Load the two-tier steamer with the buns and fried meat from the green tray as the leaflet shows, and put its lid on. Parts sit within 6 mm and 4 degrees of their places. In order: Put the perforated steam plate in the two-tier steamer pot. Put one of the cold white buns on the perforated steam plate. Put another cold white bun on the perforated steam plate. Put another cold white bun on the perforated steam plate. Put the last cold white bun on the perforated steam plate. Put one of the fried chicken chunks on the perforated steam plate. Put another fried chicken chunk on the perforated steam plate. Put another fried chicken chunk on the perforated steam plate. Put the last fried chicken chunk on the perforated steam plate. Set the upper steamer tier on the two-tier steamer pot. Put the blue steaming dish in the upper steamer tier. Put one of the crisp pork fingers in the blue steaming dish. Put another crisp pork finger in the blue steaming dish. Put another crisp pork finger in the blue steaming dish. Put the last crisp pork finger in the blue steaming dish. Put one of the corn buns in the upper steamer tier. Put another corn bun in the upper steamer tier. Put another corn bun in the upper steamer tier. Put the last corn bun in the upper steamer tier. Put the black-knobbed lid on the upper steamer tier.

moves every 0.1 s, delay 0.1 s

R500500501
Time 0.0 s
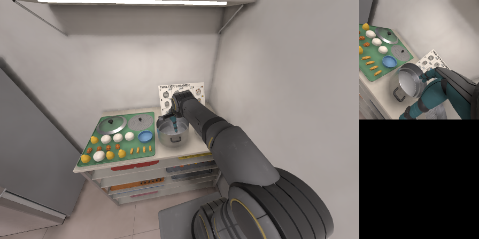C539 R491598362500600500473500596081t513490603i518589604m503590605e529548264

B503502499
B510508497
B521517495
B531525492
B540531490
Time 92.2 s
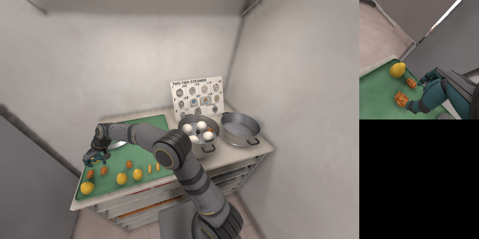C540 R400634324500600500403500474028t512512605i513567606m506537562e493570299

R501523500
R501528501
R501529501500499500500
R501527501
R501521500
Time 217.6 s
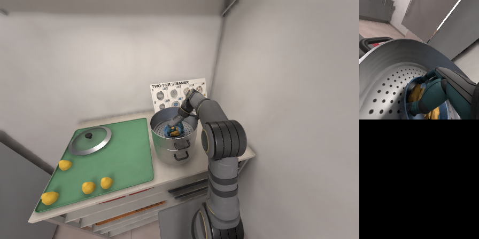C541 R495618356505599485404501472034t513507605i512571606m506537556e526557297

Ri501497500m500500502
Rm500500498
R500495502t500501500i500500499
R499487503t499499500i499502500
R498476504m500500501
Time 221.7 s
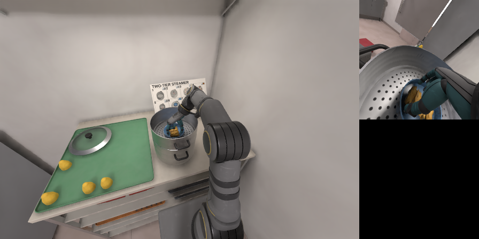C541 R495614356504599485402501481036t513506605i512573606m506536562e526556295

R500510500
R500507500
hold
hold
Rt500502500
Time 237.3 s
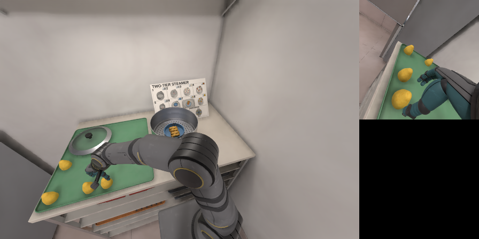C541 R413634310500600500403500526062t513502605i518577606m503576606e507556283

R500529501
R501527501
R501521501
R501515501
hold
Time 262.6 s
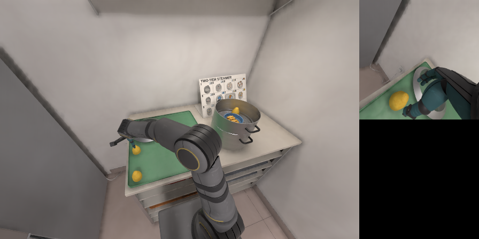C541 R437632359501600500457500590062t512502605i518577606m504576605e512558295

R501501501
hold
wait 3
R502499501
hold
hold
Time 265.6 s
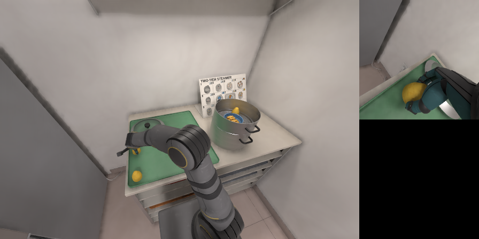C541 R438649359500600499456500590039t513512604i518565605m504563605e507562298

hold
Rt500505500m500496500
Rt500505499m500496499
hold
R501498501
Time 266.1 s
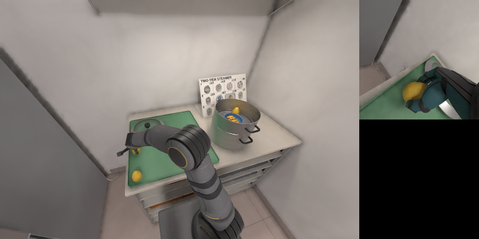C541 R438649359500600499456500590037t513514605i518564605m504563606e507562298

R502490501
R506479502500501500500
R518470506500504500500
R532466511500507500500
R545466515500509500500
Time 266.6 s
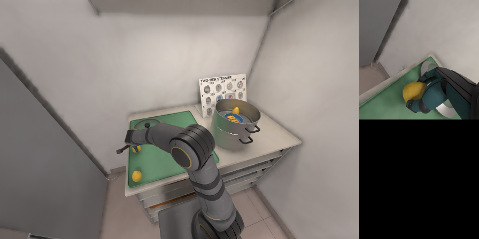C541 R440644359500600500457500590036t513514604i518564605m504562605e510560296

R554468517500510500500t499506500i500496500
R558470519500511500500
R559471520500512499500
R559472520500512499500
R559472519500512499500
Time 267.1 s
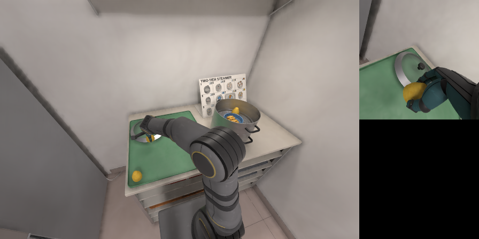C541 R465628368500600500474500597035t512515605i518563606m504562605e523553286

R558471519500512500500
R558471519500512500500
R558471520500512500500
R559471520500511499500
R559471520500511499500
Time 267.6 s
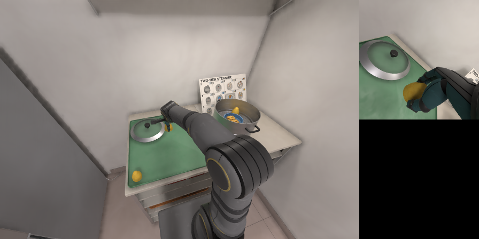C541 R489617375499600500490500600035t512515605i518563606m504562605e528551280

R559472520500512499500
R558472520500512500500
R558472519500512500500
R559471519500512500500
R559471519500512499500
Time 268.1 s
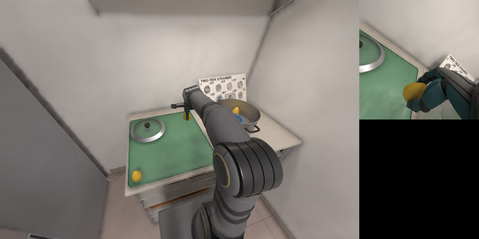C541 R515604384500600500508500600035t512515605i518563606m504562605e530551280

R559472520500512499500t501505499
R558473520500511500500
R560476520500512500500
R562481519500512500500
R562492519500512499500
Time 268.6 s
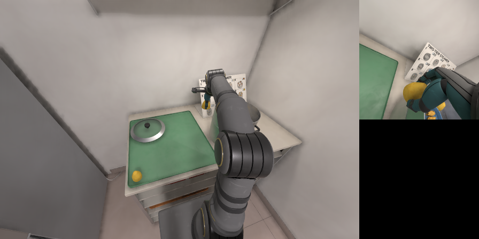C541 R542592392500600500526500597035t512515604i518563606m504562605e532553289

R559504518500511499500
R544525514501509499500
R527543509501506500500
R510550505
R502545502
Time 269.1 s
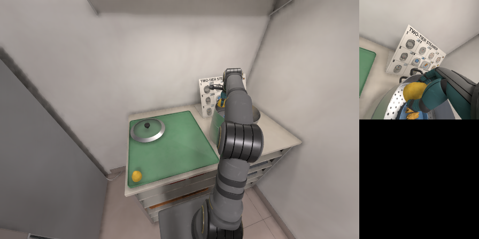C541 R564597399500600500541500591035t512515604i518563606m504562605e536557298

R499533501
R499523500
R500512500
hold
hold
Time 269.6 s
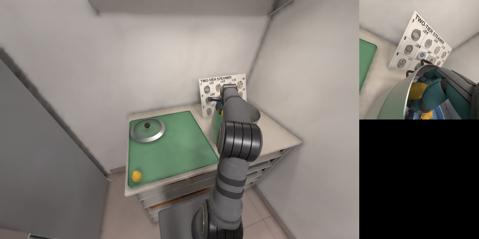C541 R565612400500600500541500591035t512515604i518563606m504562605e536557299

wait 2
R500500501
R499504501
R499510501
R498515500
R499516500
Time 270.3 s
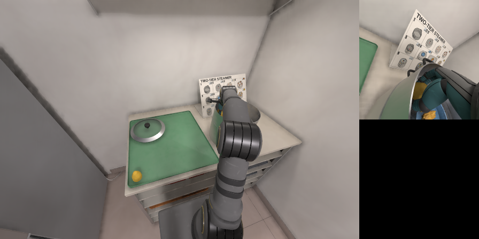C541 R565614400500600500541500591035t512515604i518563606m504562605e536557299

R499513500t501502500i500499500m500499500
Rt499500500i500499500m500499500
Rt500499500i500501500m500501500
Rt500498500i500502500m500502500
Rt500498500i500503500m500503500
Rt500497500i500503500m500503500
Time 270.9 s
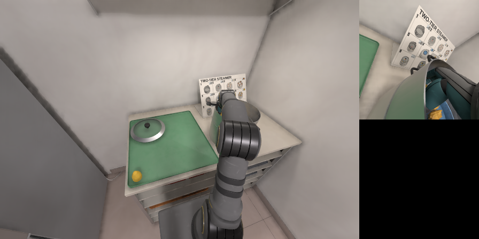C541 R564618400500600500541500591040t512513605i518566606m503564605e536557300

Rt500493500i500508500m500508500
Ri500506500
Rt500496500
Ri500501499
hold
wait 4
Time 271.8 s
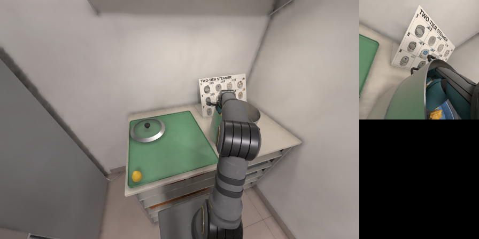C541 R564618400500600500541500591053t512507605i518572605m503571605e536557300

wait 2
R500490500
R500478500
R500462500
R499451499t500498500i500502500m500503500
R492446495t500495500i500505500m500505500
R482448488
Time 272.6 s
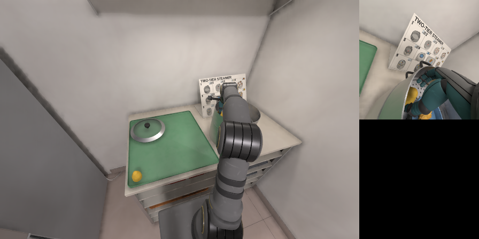C541 R564607400500600500541500591053t512506605i518572605m503572605e536557299

R466465478
R454483469
R446498463
R445504462
R445509463
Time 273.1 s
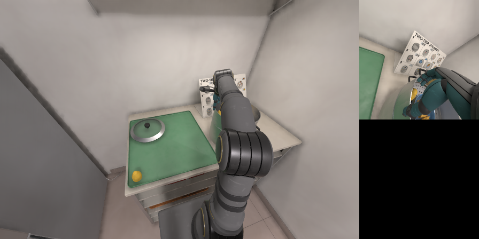C541 R546593388500600501541499591062t512502605i518577605m503576605e532552282

R446515464
R447519464
R448521464
R448521464
R447521464e496501480
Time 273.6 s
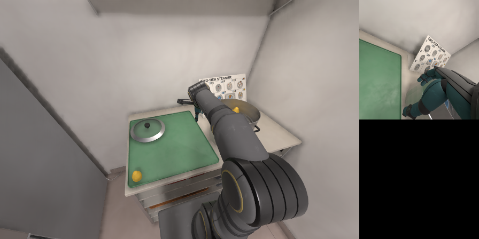C541 R525599373500600501542499591062t512502605i518577605m503576605e532551270

R447521464
R448521465
R448521465499499500500
R448521465
R447521464
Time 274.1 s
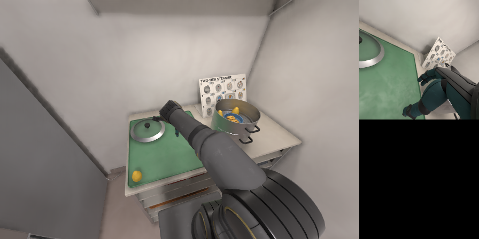C541 R501609356500600501541499591062t512502605i518577605m503576605e530551263

R448521464
R448521464
R448521465
R447521465
R447521465
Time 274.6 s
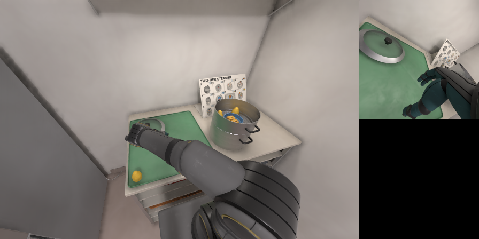C541 R477618340501600501541499591062t512502605i518577605m503576605e528551268

R449520465
R451519467
R458519471
R466518477
R479517486
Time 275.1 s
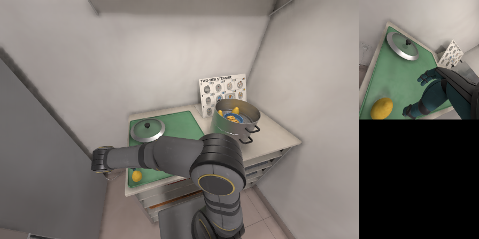C541 R454627325501600500541499591062t512502605i518577605m503576605e518553283

R490515493
R498510499
R500505500
hold
hold
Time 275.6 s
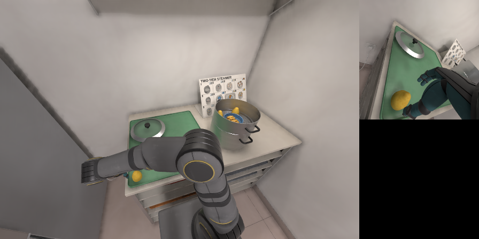C541 R449633321501600500541500591062t512502605i518577605m503576605e512556289

hold
hold
hold
R501499501
R501499502
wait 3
R502506500
R502514500
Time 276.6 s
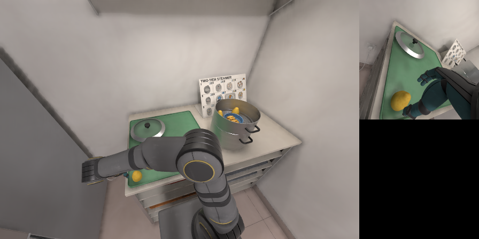C541 R449633321500600500541500591062t512502605i518577605m503576605e512556289

R502523500
R502528500499500501500
R502529500
R502527501
R501521501
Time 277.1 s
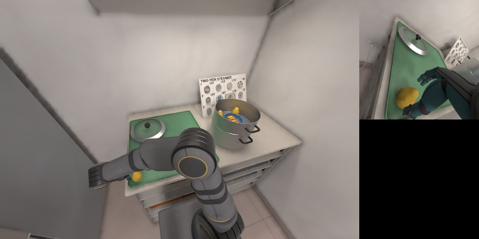C541 R449643321500600500541500591062t512502605i518577605m503576605e510558291

R501515501
hold
R501503500
hold
Rt500503500i500496500m500497500
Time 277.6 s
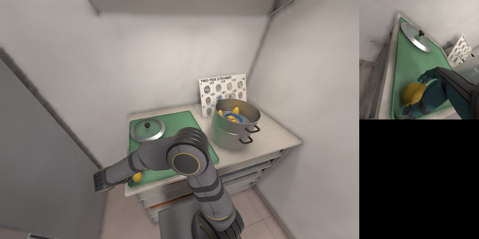C541 R449649321500600499541501591062t512502605i518577605m503576605e507560294

Rt500508500i500490500m500492500
Rt500512500i500487500m500488500
Rt500511500i500487500m500488500
Rt500510500i500488500m500488500
Rt501500500i500499500m500500499
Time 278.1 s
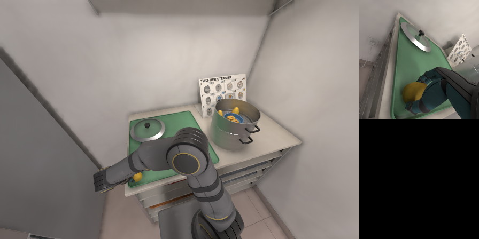C541 R449649321500600499541501591041t512511605i518564605m503564605e507560294

Rt501505499i500499499
Rm500503499
Rt500507499i500496499m500499500
Rt500504500
Ri499494500m500497500
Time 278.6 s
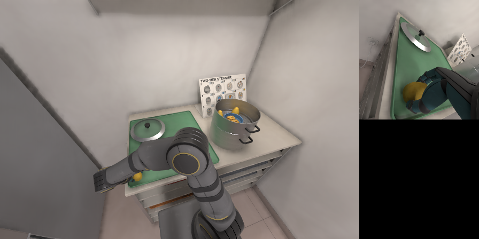C541 R449649321500600499541501591039t513513604i518565605m503564605e507560294

Rt500504500
Rt501506500
hold
R501498501
R502490502
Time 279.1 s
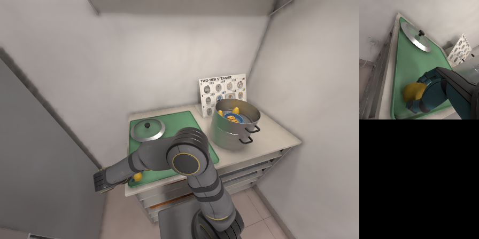C541 R449649321500600499541501591037t513513605i517563605m503563605e507559294

R504480505
R512470514
R522467525
R533468537
R539470543
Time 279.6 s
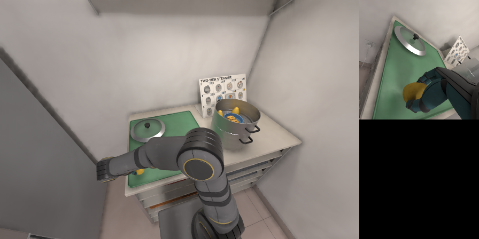C541 R454639326499600499541501591037t513514605i517563605m503563605e513556289

R542472546t499506499i500495499m500498500
R543473546
R544473545
R545473544
R547472542
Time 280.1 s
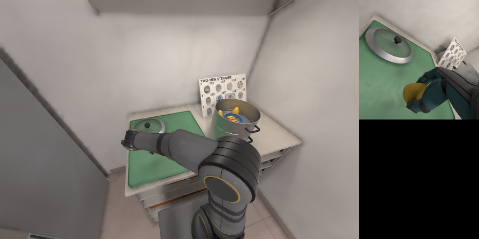C541 R475626348499600499541501591036t512514605i517562605m503562605e525551278

R548472541
R550471538
R550471536
R552471534501500499500
R553471533
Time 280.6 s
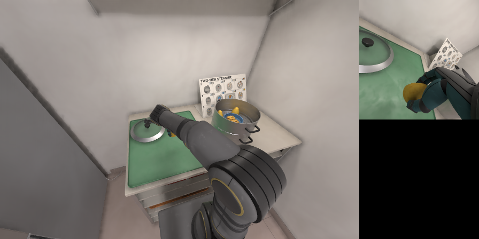C541 R497613365500600499541501591035t512514604i517562605m503562605e528551274

R554472530
R555472528
R556471525t502505500
R557471523
R559472519
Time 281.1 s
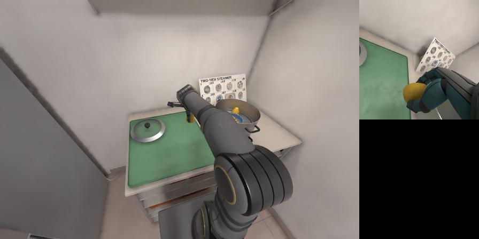C541 R519601376500600500541500591035t512514605i517562605m503562605e529551275

R561474516
R563477513
R564481510
R566487505
R567493502
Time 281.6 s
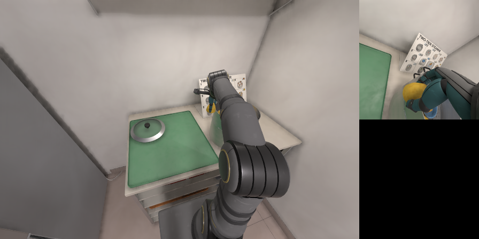C541 R547591382500600500541500591035t513514605i517562605m503561605e532551279

R567497499t499505499
R567499498500501500500
R568499497
R568500497
R567503497
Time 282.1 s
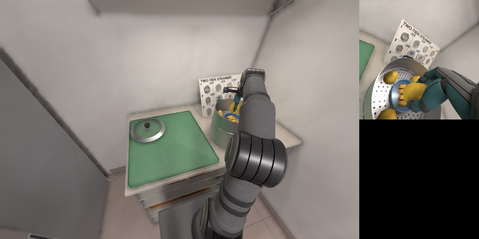C541 R580589381500600499541501591035t512514605i517562605m503561605e538553287

R564509497
R551525498
R536540498
R518547499
R507544500
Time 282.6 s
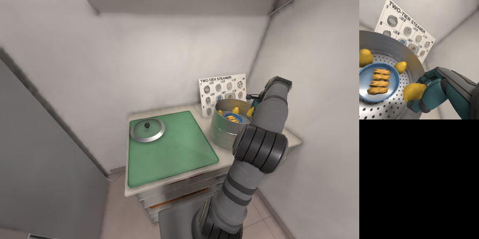C541 R601601380499600500541501591034t512515604i517562605m503562605e545556293

R501533500t501505500i500496500m500498500
R499523500
R500512500e503500497
hold
hold
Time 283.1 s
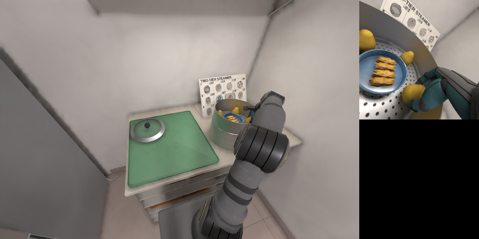C541 R602612380500600500542500591034t512515605i518561605m503561605e546556293

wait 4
R499500501
hold
R499500500
hold
hold
hold
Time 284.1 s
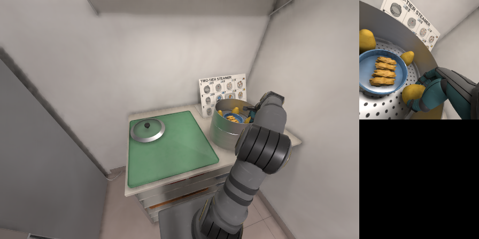C541 R601612380500600500541500591034t512515605i518561605m503561605e546556293

R498504501
R497509501
R497512501
R499511501t501504499
Rt500501500i500499500m500499500
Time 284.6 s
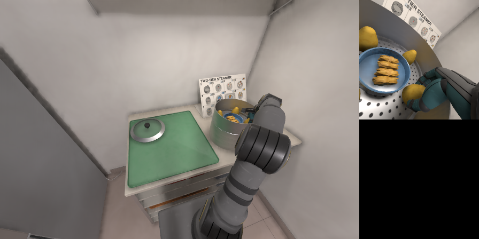C541 R600615380500600500541500591034t512515605i518561605m503561605e546556293

R500503500t500499500i500501500m500501500
Rt500499500i500502500m500502500
R500500500t500498500i500502500m500503500
Rt500497500i500503500m500503500
Rt500495500i500506500m500506500
Rt500493500i500508500m500508500
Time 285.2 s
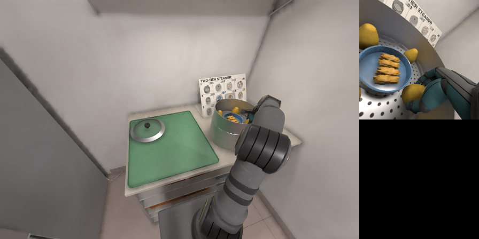C541 R601616380500600500541500591040t512512605i518564606m503564605e546556293

Rt500496500
hold
hold
hold
R500492500
R500484500
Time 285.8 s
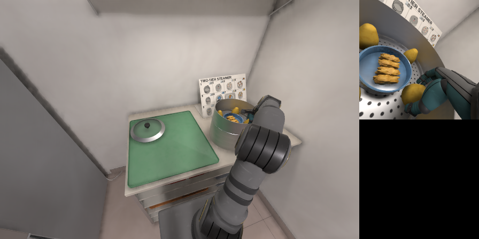C541 R601616380500600500541500591052t512507605i518571606m503572605e546556293

R500472500
R500464501
R500458501
R500456501
R500461500
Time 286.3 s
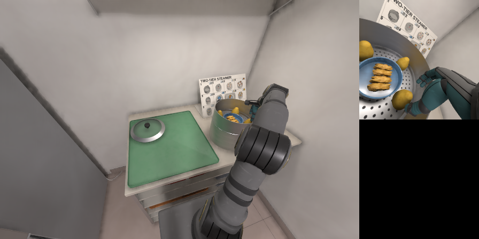C541 R601602380500600500541500591052t512507605i518571606m503572605e546556293

R501467499
R502477498501500500500
R502484498
R502491499
hold
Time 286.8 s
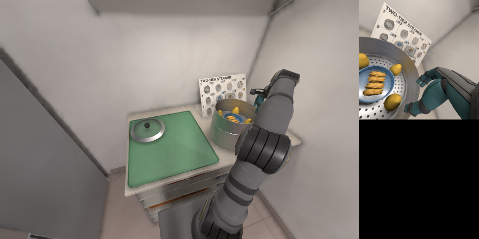C541 R601590380500600501541499591052t512507605i518571606m503572605e546556293

hold
hold
hold
R490501502500499500500
R479501504
R463502506500497500500
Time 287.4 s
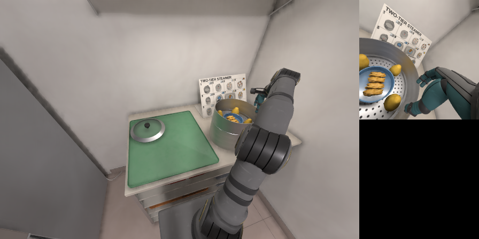C541 R600589380500600501541499591052t512507605i518571606m503572605e546556293

R453503508500497500500
R444503509500496500500
R438503510499496500500
R436503511499496500500
R436504511499496500500
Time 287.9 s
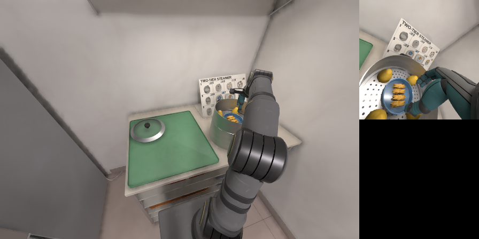C541 R574591384500600500536500593052t512507605i518571606m503572605e537553286

R436505511500496500500
R436506511500495500500
R436507510500495500500
R436509510500495500500
R436511510500496500500
